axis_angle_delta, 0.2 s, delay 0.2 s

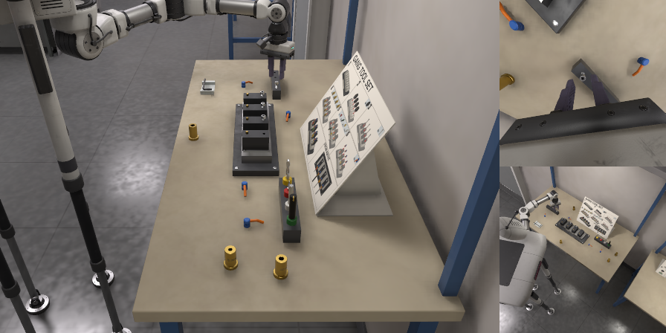R 864 -59 949, 0 0 -100, -57 82 0, 31. Base. Camera 122 -1378 1610, 35 74 -57, 90 -44 0

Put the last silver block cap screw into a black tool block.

position: 0.2 0.0 -2.0; rotation: 0.37 -0.60 -0.71 0.7
base: 0.0 0.0 0.0
